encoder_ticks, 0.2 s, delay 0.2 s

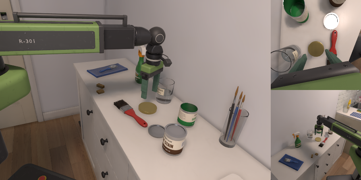R joints 54 94 0 -90 -124, 409 -498 93, 0 0 -100, -94 34 0, 77. Torso joints 649. Camera -342 -645 515, 84 24 -48, 31 -95 6
2666,94,2051,1024,636,77,649

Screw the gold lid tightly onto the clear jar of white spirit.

2666,94,2051,1024,636,107,649
